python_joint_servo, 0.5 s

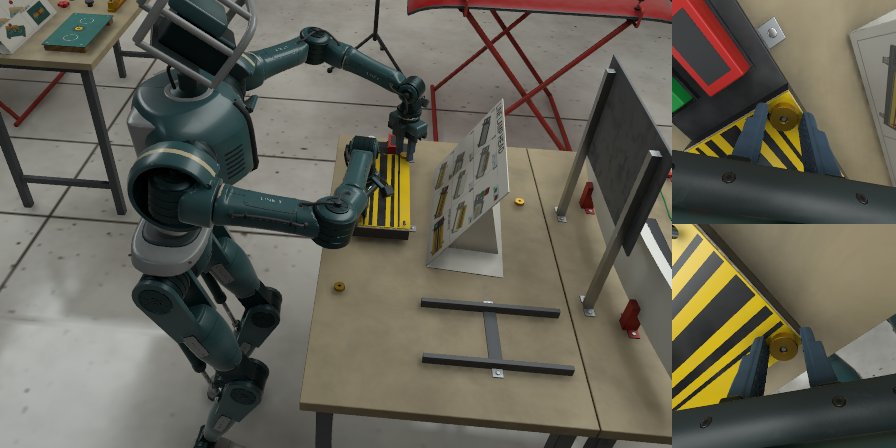R joints 81 1 -93 85 -99 86 112, 402 81 67, -1 0 -100, -46 -89 0, 32. L joints 88 57 -100 79 -89 77 -112, 518 382 69, 1 0 -100, 71 -70 1, 32. Torso joints 426. Base. Camera 419 -1129 1092, -5 75 -66, 100 9 3
right.servo_j([1.407, 0.019, -1.625, 1.489, -1.725, 1.500, 1.960])
right.gripper.move(0.032)
left.servo_j([1.530, 0.987, -1.749, 1.382, -1.557, 1.349, -1.957])
left.gripper.move(0.032)
torso.move(0.426)
base.move(0.000, 0.000, 0.000)

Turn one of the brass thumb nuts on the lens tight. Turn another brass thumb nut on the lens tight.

right.servo_j([1.444, 0.016, -1.665, 1.491, -1.684, 1.459, 0.786])
left.servo_j([1.535, 0.980, -1.752, 1.368, -1.546, 1.354, -0.788])
torso.move(0.425)
